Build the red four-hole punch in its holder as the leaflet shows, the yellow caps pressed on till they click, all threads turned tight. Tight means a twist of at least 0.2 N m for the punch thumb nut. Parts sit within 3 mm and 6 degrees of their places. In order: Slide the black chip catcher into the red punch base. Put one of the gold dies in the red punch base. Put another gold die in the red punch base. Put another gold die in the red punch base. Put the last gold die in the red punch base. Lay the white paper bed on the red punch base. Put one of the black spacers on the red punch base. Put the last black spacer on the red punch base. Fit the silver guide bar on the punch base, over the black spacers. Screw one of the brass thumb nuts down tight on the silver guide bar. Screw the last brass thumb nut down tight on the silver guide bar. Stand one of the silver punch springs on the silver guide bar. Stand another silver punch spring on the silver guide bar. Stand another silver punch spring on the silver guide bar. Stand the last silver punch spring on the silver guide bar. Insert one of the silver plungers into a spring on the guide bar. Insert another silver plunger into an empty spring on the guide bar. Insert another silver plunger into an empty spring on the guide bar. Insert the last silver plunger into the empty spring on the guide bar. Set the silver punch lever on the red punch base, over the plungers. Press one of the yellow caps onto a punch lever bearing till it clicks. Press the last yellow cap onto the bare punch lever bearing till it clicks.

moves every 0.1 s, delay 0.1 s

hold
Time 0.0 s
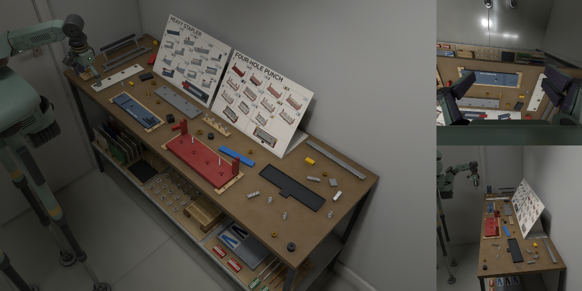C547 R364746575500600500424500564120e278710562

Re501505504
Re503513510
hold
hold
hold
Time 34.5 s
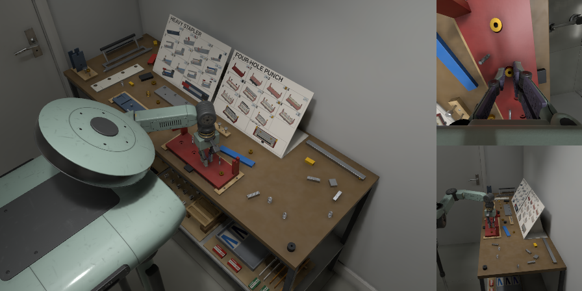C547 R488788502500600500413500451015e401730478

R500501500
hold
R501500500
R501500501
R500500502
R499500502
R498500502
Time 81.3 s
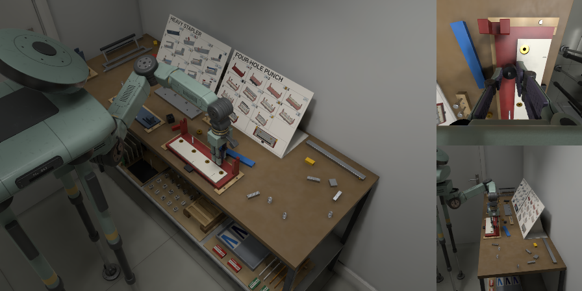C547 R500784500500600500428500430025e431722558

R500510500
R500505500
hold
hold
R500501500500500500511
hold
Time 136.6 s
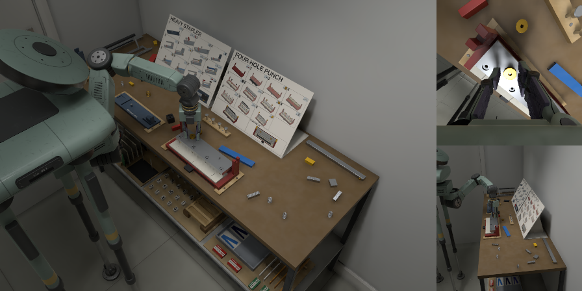C547 R472780528500600500599500511034e387717561

R500500500500458500500
R500500499500481500500
hold
hold
R500500500500500500466
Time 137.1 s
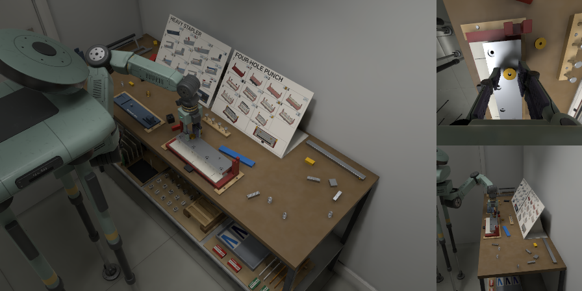C547 R472780528500600500578500563034e387712559

hold
hold
hold
hold
hold
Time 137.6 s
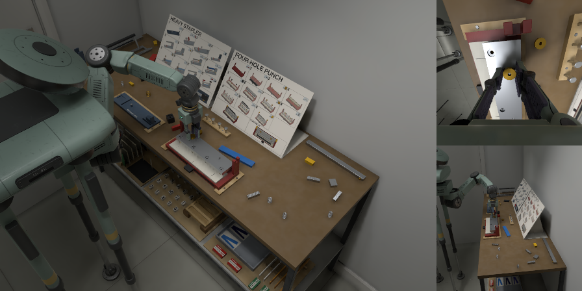C547 R472780528500600500578500563024e387712559

R500500500500512500500
R500500500500534500500e501517507
R500500500500548500500
R499500500500551500500
R499500500500553500500
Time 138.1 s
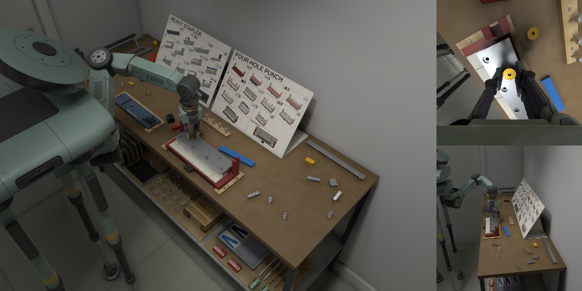C547 R472780528500600501597500525023e388717562

R499500500500554501500e503522507
R499500500500554501500
R499500500500553501500
R498500500500553501500
R498500500500553501500
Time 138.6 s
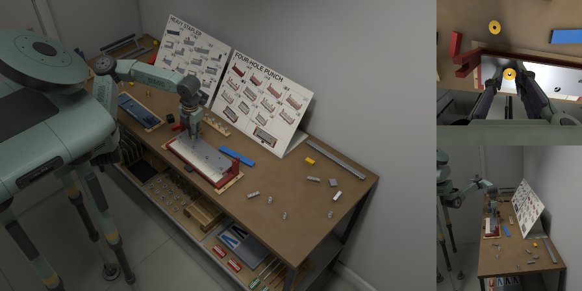C547 R472780528500600500573500432023e390728565

R498500500500553501500e501512503
R498500500500552501500e501500500
R498500501500554501500
R498500501501553501500e499499500
R498500501501552501500e500495499
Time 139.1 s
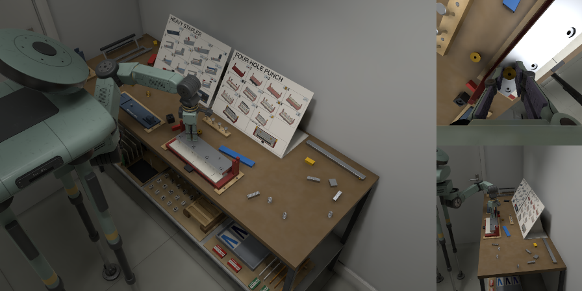C547 R472780528501600500482500402023e391733566

R498500501501553501500
R498500501501552501500e499498500
R498500502501552501500e499495499
R498500502501552501500
R498500502501553500500e497496499
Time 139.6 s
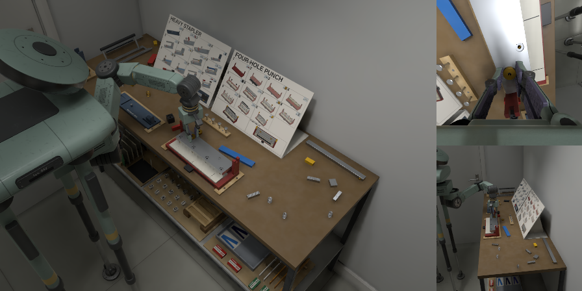C547 R472780528501600500408500462023e391733566

R498500502501553500500
R499500502501553501500e501503501
R499500502501552501500e500494499
R499500502501553500500
R499500502501552500500e500501500
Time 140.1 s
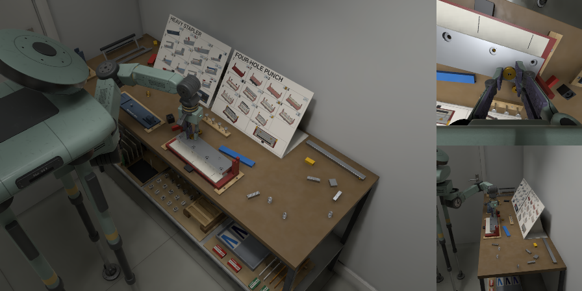C547 R472780528500600499418501558023e391733566

R499500502501552500500e498495499
R499500502501552500500
R500500502501552500500
R500500501501540501500
R500500501501519500500
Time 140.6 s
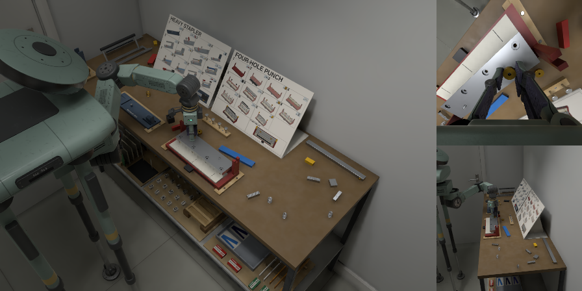C547 R472780528500600499505501600023e391736566

hold
hold
R500500501501499500511
hold
hold
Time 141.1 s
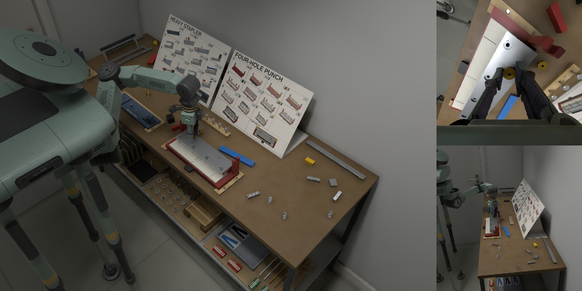C547 R472780528500600500521500598023e392737566

R500500500500500500500
R500500500500497500500
R500500500500478500500e496490499
R500500500500458500500
R500500500500449500500
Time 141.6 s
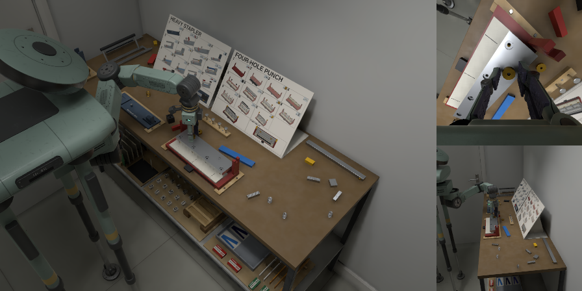C547 R472780528500600500507500600034e391735566

R500500500500448500500
R500500500500447500500
R500500500500448499500
R500500500500448499500
R500499500499447499500
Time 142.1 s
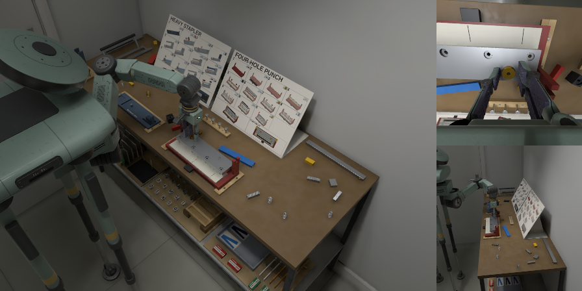C547 R472781528500600501421499561034e389725564

R500499500499448500500
R500500500500447500500
R500500501500447500500e499494498
R500500500500447499500
R500500500500447499500e499502500
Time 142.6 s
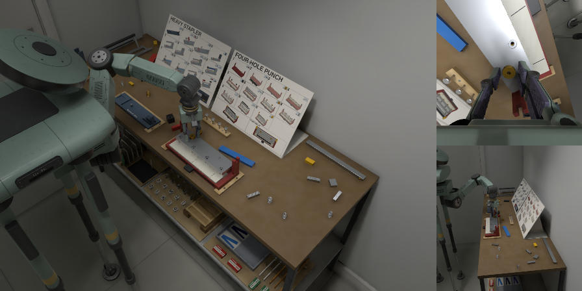C547 R472780528500600500406500466034e388717562

R499500500500447500500e499501500
R500500500500449500500e501500500
R500500500500448500500e500500500
R500500500500446499500e499498499
R500500500500448499500e499501500
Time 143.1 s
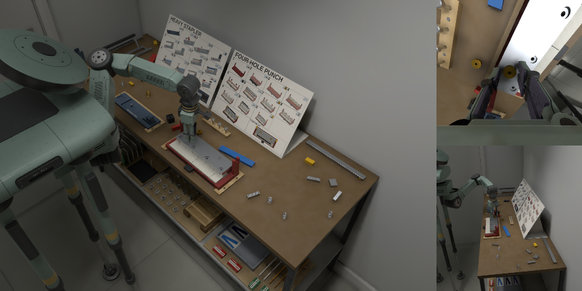C547 R472780528500600500478500402034e388717561

R500500500500448500500e500501501
R500500500499448500500e502504501
R500500500500448500500e499496499
R500500500500448500500e500500500
R500500500500447500500e500499500
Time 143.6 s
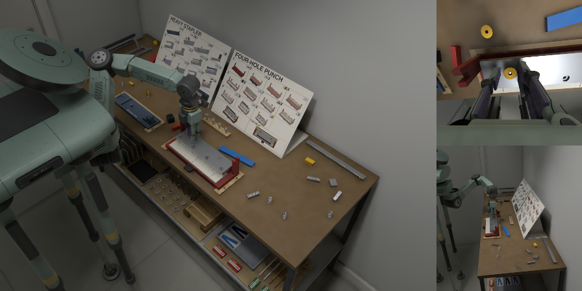C547 R472780528500600500570500429034e388717561

R500500500500448500500e501500500
R499500500500448500500e500500500
R500500499500448499500e499498499
R500500500500447500500e500500500
R500500500500450500500e500497499
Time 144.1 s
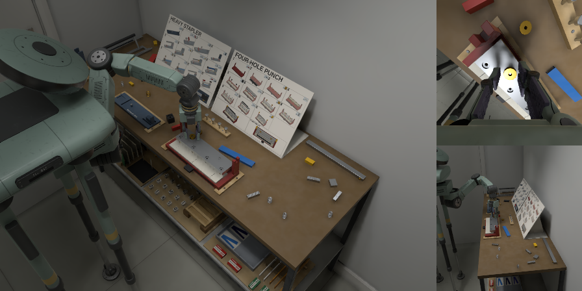C547 R472780528500600500598500520034e387716561

R500500500500469500500
hold
hold
R501500500500500500466
hold
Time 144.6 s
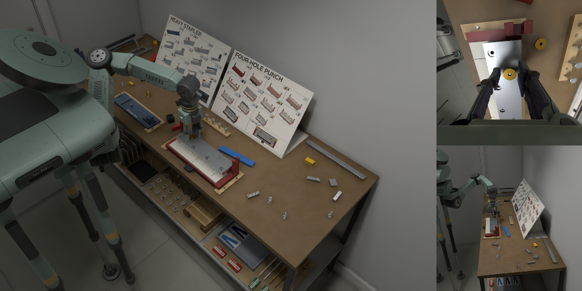C547 R472780528500600500577500563034e387715561

R500500500
hold
hold
hold
R500500500500504500500
